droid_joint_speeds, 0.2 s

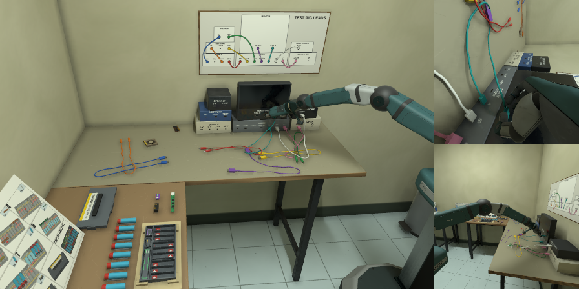R joints 55 65 51 8 -61, 523 -694 918, -15 -71 -69, 98 -18 -3, 11, tips 17 28 107, 17 66 108, 7 43 74. Torso joints 606. Base. Camera 1014 758 1633, -11 -85 -51, -99 11 2

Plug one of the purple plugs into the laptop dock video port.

[-0.06, -0.47, 0.57, 0.05, 0.32, 0.82, 0.000, -0.025, -0.002, 0.000, 0.024, -0.005, 0.000, 0.000, 0.000, 0.000, 0.000, 0.000, 0.00]
